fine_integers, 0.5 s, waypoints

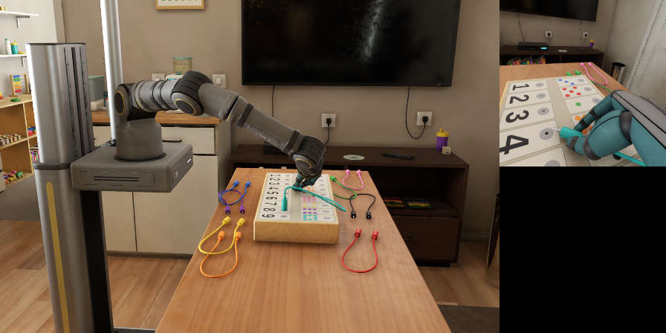R 524 -27 68, -45 42 -79, 69 73 0, 1, tips 13 28 104, 13 48 105, 5 37 60. Base. Camera 509 -1278 465, -10 96 -26, 100 10 0
52388,-2653,6768,-9282,-23267,-3180,150,1291,2823,10421,1327,4793,10524,485,3671,6004,0,0,0

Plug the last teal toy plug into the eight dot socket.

52388,-2653,8368,-9124,-23319,-3131,0,1500,4711,9747,1705,3036,9764,488,3685,5599,2,-19,0
